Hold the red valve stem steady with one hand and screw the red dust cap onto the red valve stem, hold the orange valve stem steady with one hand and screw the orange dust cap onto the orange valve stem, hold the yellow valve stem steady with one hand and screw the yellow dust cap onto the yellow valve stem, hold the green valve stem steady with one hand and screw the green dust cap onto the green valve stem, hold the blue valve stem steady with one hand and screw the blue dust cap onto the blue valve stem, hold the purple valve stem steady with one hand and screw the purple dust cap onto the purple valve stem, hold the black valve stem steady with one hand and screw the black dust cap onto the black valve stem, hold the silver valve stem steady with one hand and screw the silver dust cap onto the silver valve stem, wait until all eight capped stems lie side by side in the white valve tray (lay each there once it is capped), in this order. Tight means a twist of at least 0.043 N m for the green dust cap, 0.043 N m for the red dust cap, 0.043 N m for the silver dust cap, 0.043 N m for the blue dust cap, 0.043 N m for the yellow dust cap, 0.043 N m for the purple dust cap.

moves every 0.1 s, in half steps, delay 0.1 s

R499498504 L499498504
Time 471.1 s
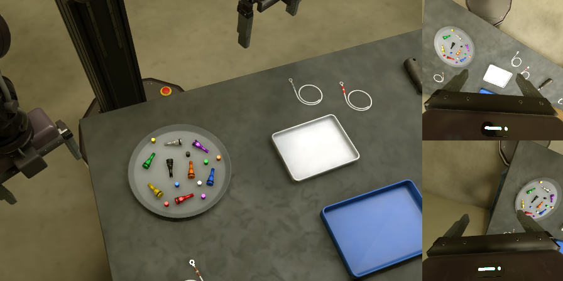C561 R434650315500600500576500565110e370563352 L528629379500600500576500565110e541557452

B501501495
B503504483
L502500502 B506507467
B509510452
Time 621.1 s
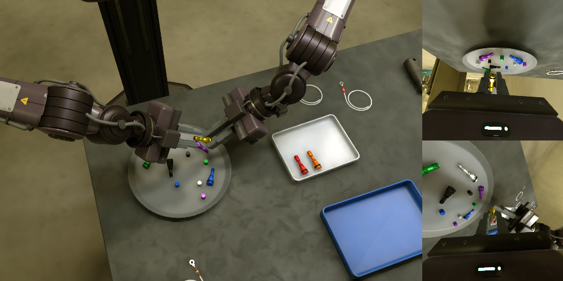C561 R496682352569568526517451586017e375626352 L501690353427564476532500405015e581619436

R498498500420422472500
R498498500420422470500e502470490
R498498502420420470500
R498498502420422472500
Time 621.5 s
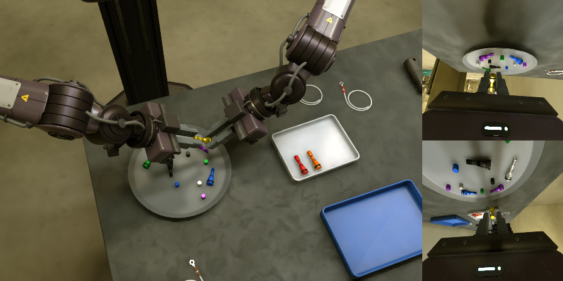C561 R495682351569568526455512588017e375620350 L501690353427564476532500405015e581619436

R499498504420422472500
R499498504420422472500
R500498502420422470500
R498500502422420470500e507472493
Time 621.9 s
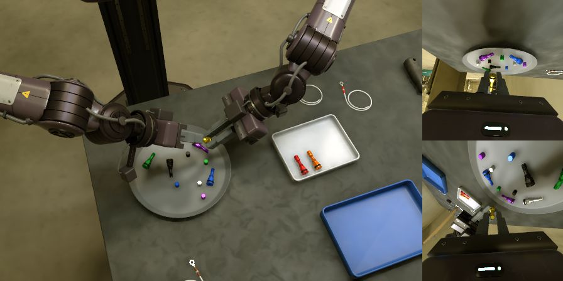C561 R496682352569568525428564525017e376615349 L501690353427564476532500405015e581619436

R498498502420420472500
R498498500420422472500
R498500502420422470500
R498498502420422470500
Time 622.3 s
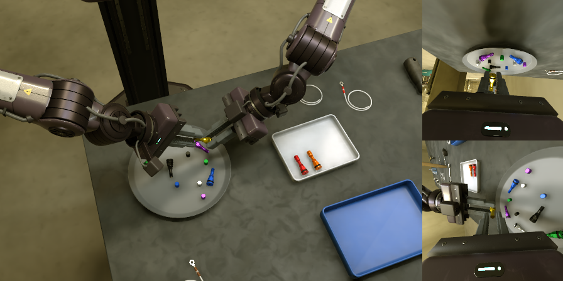C561 R495683351569568526455568442017e377609348 L501690353427564476532500405015e581619436

R498498502420422472500e514468492
R500498502420422472500
R500498502422420470500
R498498502422420470500
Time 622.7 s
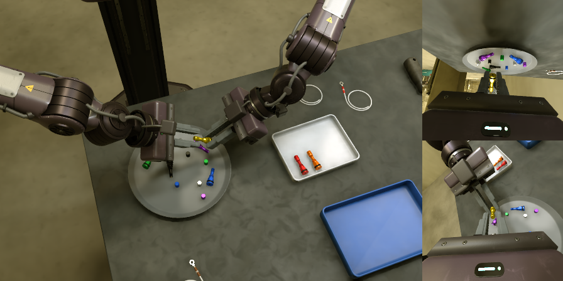C561 R496682352569568526516521404017e379603347 L501690353427564476532500405015e581619436

R498498500420422470500
R498500502420422472500e523464496
R497500504420422472500
R500498502426426473483
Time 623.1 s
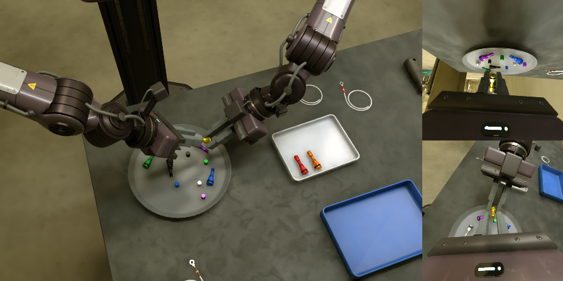C561 R495682351569568525565458437017e383595346 L501690353427564476532500405015e581619436

R500498502454454484500
hold
hold
hold
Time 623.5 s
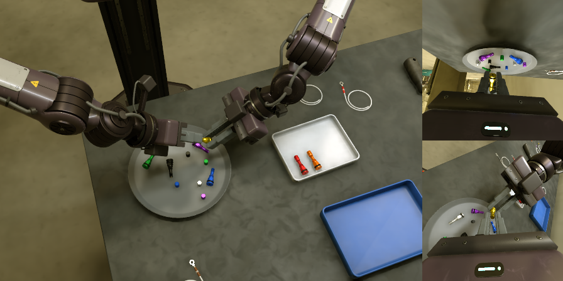C561 R496682351568568526572443461009e384593346 L501690353427564476532500405015e581619436

hold
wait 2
R498500502534534512500
R498500502569568524500
R498500502578578528500
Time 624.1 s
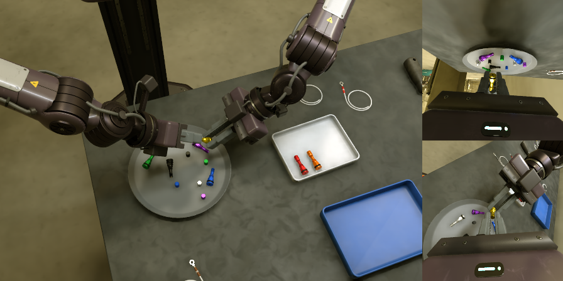C561 R496682351568568526566457439009e382596346 L501690353427564476532500405015e581619436

R498498502578578528500
R498498502578578528500
R498500502580578528500e492528501
R498500502580578528500
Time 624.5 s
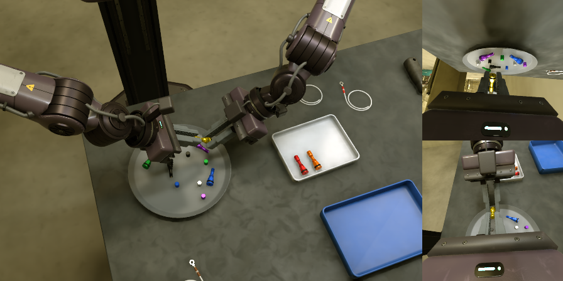C561 R496682351569568525518518403009e379603347 L501690353427564476532500405015e581619436

R498500502580578530500
R498500502580578530500
R497498504580578530500
R497498504580580528500e495520503
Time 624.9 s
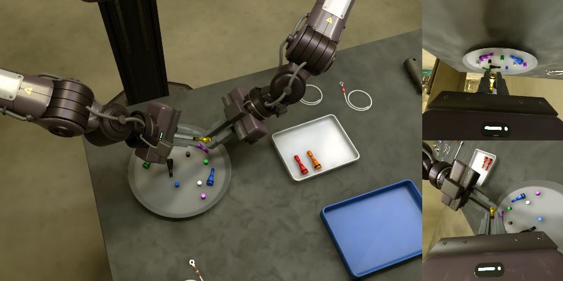C561 R496682351569568526456567440009e377610348 L501690353427564476532500405015e581619436

R500498502580578528500
R500498502580578528500
R499498504580578530500
R497500504580578530500
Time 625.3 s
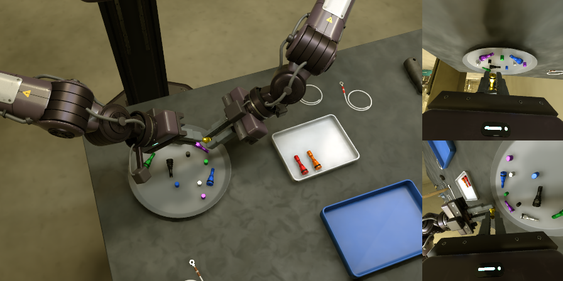C561 R496682351569568525427565522009e376616349 L501690353427564476531500405015e581619436

R497500504578578528500
R498500502578578528500
R500498502580578528500e504518503
R500498502580578528500
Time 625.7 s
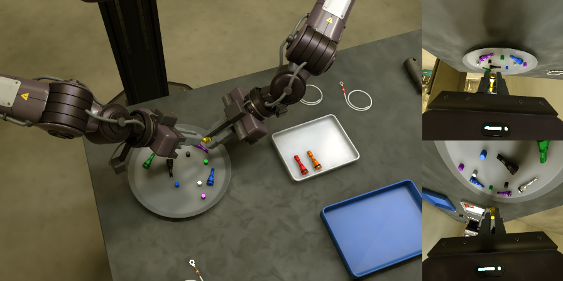C561 R495683351569568525454515587009e375621351 L501690353427564476532500405015e581619436

R499498504580578528500
R499498504580578528500
R498498502580578528500
R498500502582578531500
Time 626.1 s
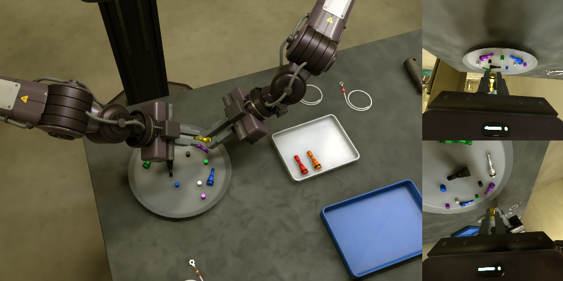C561 R496682351569568525514453587009e375627352 L501690353427564476531500405015e581619436

R500500502582578529500e507522505
R500498502580580528500
R498498502574574527500
R500498502546546516500
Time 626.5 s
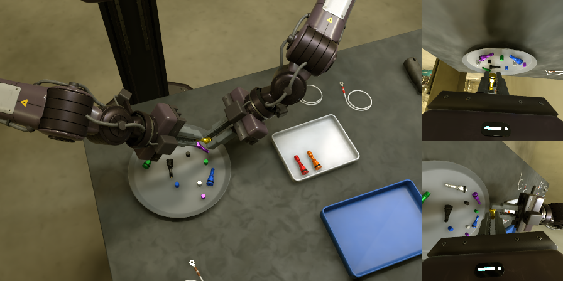C561 R496682351569568526564427522009e376632354 L501690353427564476531500405015e581619436

hold
R500498502502502500500
hold
R498498502500500500514
R498500502500500500511
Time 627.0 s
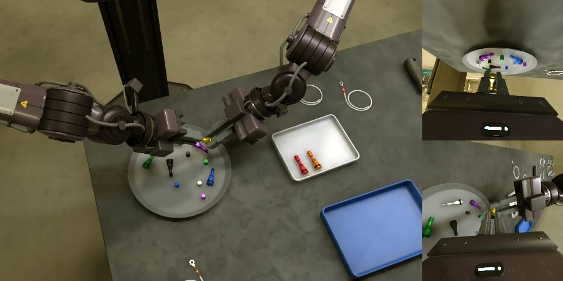C561 R496682351569568526570428504009e376633354 L501690353427564476532500405015e581619436

hold
hold
hold
R500498502
R498496502
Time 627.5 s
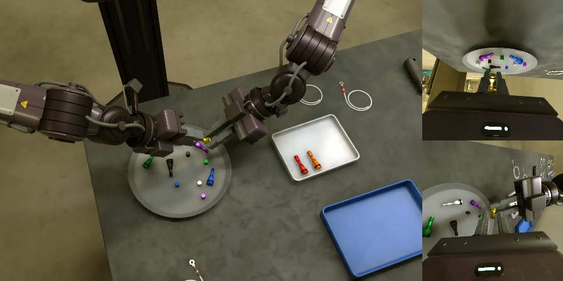C561 R496683351569568526570428504020e376633354 L501690353427564476532500405015e581619436

R494492499
R488488498
R480482497
R479480494498498500500 L500498502
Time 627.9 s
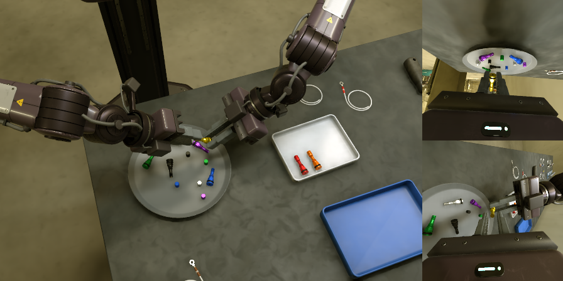C561 R493680351569568526570428504020e374632355 L501690353427564476532500405015e581619436

R487490496491494503500 L512498502495506491500
R496502497482484509500 L529500499489516482500
R506516499464468518500e550470468 L556502496479532468500
R513526498451454524500e576458459 L582502494472548454500
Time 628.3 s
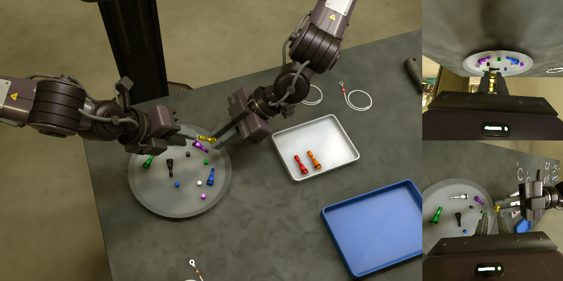C561 R492681350560576523572435524020e378628351 L508690352434572479518487402015e581615434

R513530496443438533500 L605502492469564444500
R513532496442424541500 L617504492472578438500
R515532497450418544500e649414476 L623504491479586437500e479440437
R515530497460420544500 L625506492486588441500
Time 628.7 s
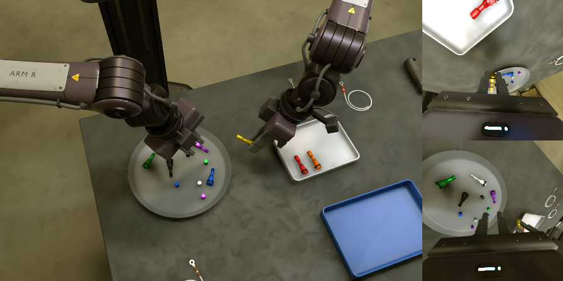C561 R496688349526596511554476581020e405613344 L533691350462592492454473416015e579604425

R513526494471436538500e639396517 L623508491493584446500
R513526496481452529500e621410529 L619512491500578455500
R511516494489472518500 L611512491504560466500
R510514500497488508500 L595510490504538478500
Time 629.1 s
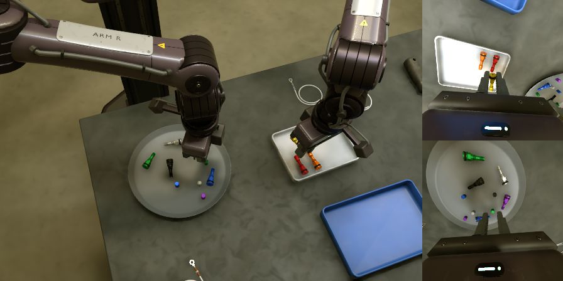C561 R500694347501600500522500598020e430598348 L560694348493600503410495456015e573597415

R504510501 L568508492502520488500
L543506497
R499500504 L520504502
L506500503
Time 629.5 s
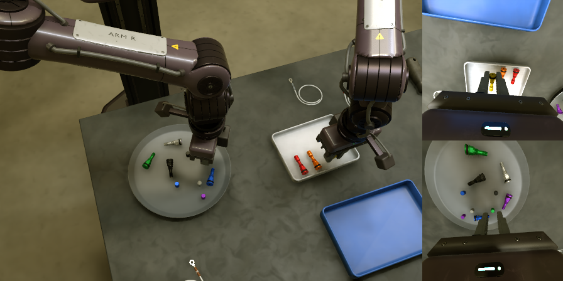C561 R501695347500600500520500598020e432599349 L571695347498600504406500465015e572597413

hold
hold
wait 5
R496502501 L496500501
R496506501 L496506501
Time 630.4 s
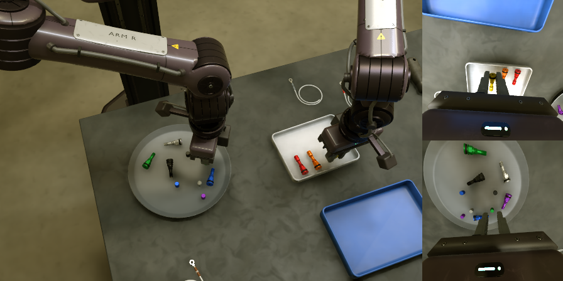C561 R501695347500600500520500598020e432599349 L572696347498600504407500464015e572597413

R496514501 L498514502
R496520501 L500520502
R496524501 L500522502
R496522501 L497522504
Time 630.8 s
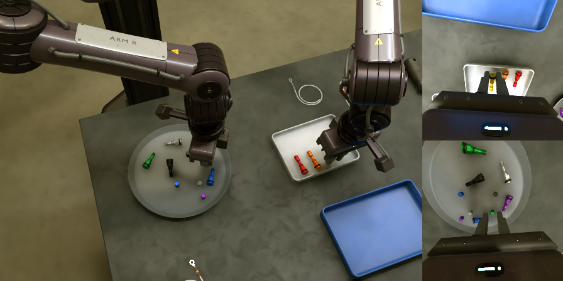C561 R500699347500600500520500598020e432601349 L572700347498600504407500464015e571599412

R496516501 L498516502
R498508502500500500480 L498508502500500500514
R498504502 L495502503500500500506
hold
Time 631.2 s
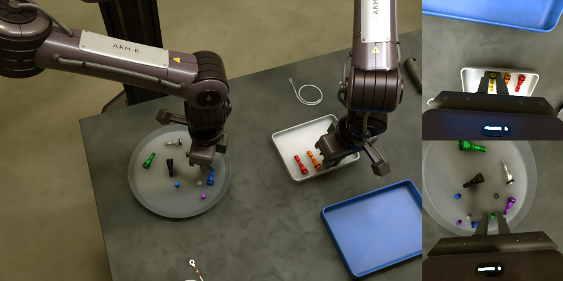C561 R500703347500600500520500598020e433603349 L572703347498600505407500464015e571601411

hold
hold
hold
hold
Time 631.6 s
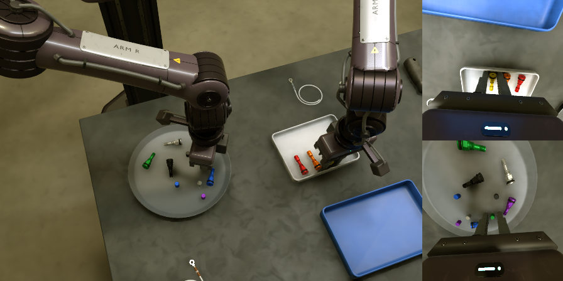C561 R500703347500600500520500598013e433603349 L571703347498600504407500464021e571601411

hold
R498496502 L498496502
R498488502 L498486502
R498476502 L498472502
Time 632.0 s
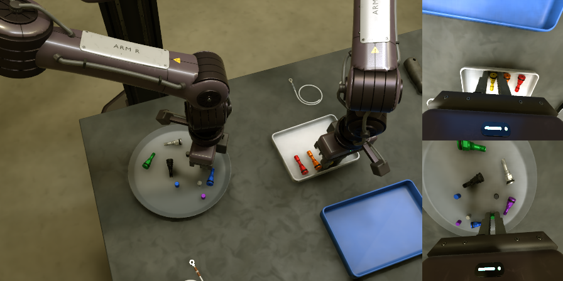C561 R500702347500600500520500598009e432603349 L571702347498600504407500464021e571600412

R496462501500496498500 L493456503500502500500
R490452500500490498500 L487448502500504500505
R476460498501474492500e465468490 L463456502500508500500
R463472493502454486500 L435472501498514500500
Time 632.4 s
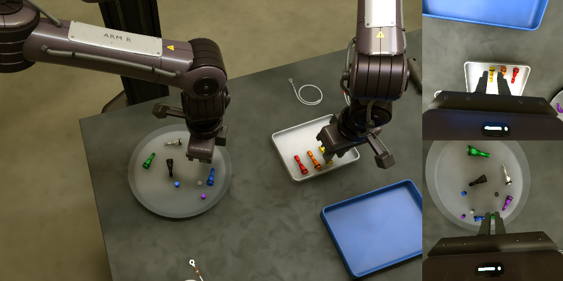C561 R498693347503600501510499600009e427597348 L568693347498600504405499468021e572596413

R445480490502432478500 L405484499498524500500e485486481
R431482488499412469500 L382490499498530500500e477488470
R423482486494404464500 L370490499498532500500e470490462
R423482486486402463500 L366492501498534500500e465496457
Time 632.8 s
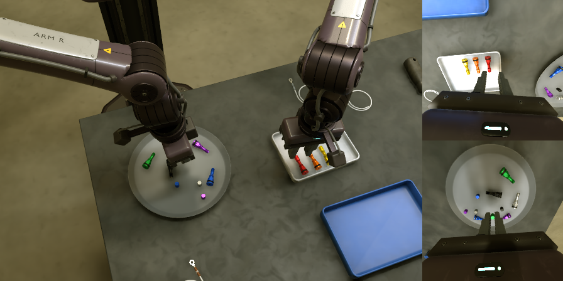C561 R484689343522597507450505586009e401591344 L544690346499600503401500488026e568593409

R423482486481402460500 L366494501498534502500e456502450
R423480486475402459500 L366498501498534502500e445500444
R423480486469406458500 L366502499498534500500
R423480486463408455500 L368508501498534500500
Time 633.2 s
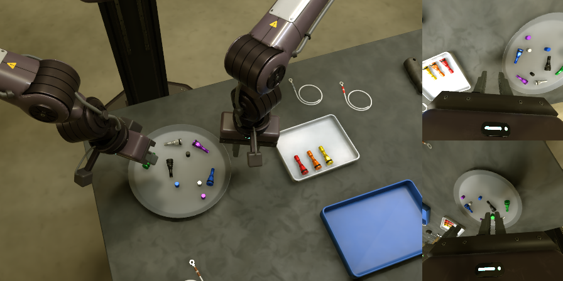C561 R467685340544589514412539527009e372589351 L514690345500600502401500515026e557592397

R422480484457410454500 L366512501498534502500
R424478484453416453500 L368516501498532502500
R433480488455426455500e430524551 L372516500498524500500
R443484490456438460500e445542545 L378516499500518500500
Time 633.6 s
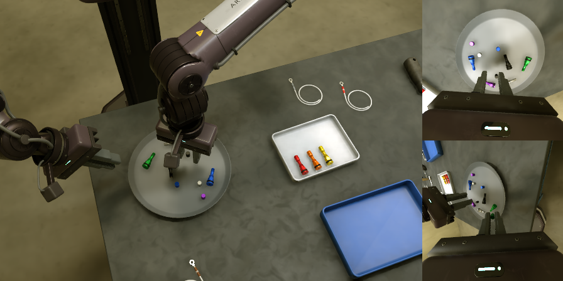C561 R451681336563575521437565457009e351593364 L484693345501600500407500538026e538595385

R459488493466458472500e464534532 L402512501500510502500
R474492497481474482500e485522516 L431508502498504502500
R492494501489486492500e493514505 L463504502
Re498510500 L486502501
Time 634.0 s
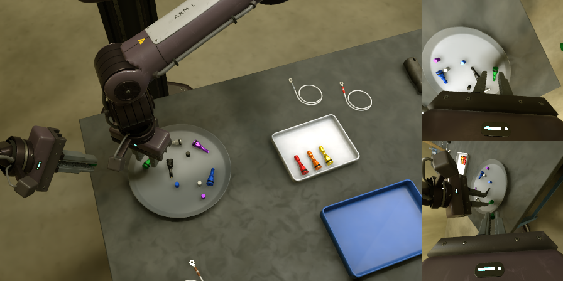C561 R444679335570568523460564434009e345599370 L467696345500600500409500542026e525598381

hold
hold
L499498504
hold
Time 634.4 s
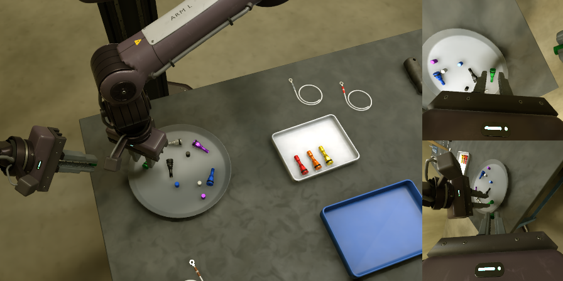C561 R444679335569568523460563434009e345600370 L466696344500600500409500542026e524598381

R500498502
hold
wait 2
R504498503 L504498503
L506500503
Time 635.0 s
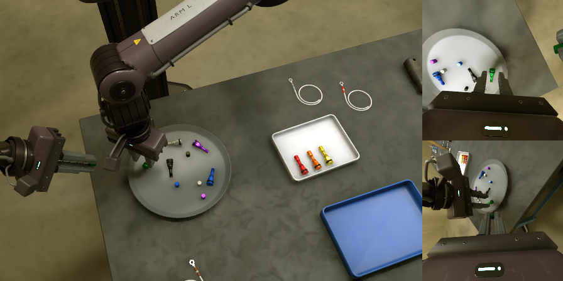C561 R444679335569568523460563434009e345599370 L466696345500600500409500542026e525598381

R503498505 L506500503
hold
hold
L502502502
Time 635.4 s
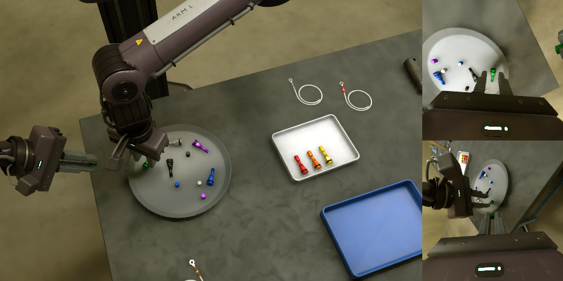C561 R444679335569568523460563434009e345600370 L467696345500600500409500542026e525598381

L502506502
L499514504
L499520504
L502524502
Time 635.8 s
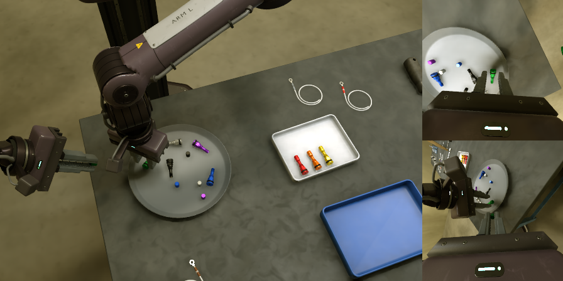C561 R444679335569568523460563434009e345600370 L467699345500600500409500542026e524600380

L502522502
L502516502
L502508502500500500474
hold
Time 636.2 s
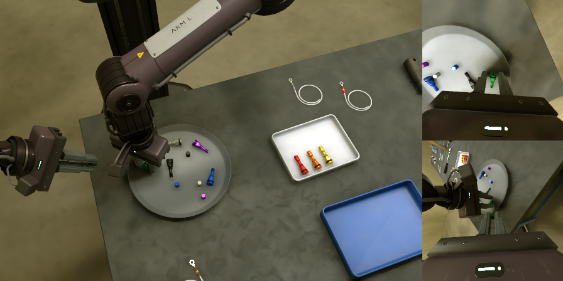C561 R444679335569568523460563434009e345600370 L467703345500600500409500542026e524602380

L501500504
hold
hold
hold
R502498502498498500500 L502498502
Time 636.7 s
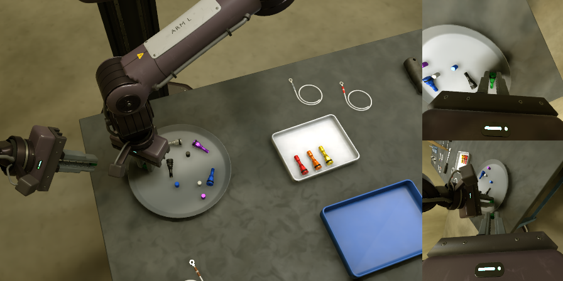C561 R444679335569568523460563434009e345600370 L467703345500600500409500542015e524602380

R508498503492492497500 L502490502
R513498506483484495500 L502476502
R525498510465466490500e511502486 L502462502500498502500
R536496514448450483500e517502483 L504454503499492504500
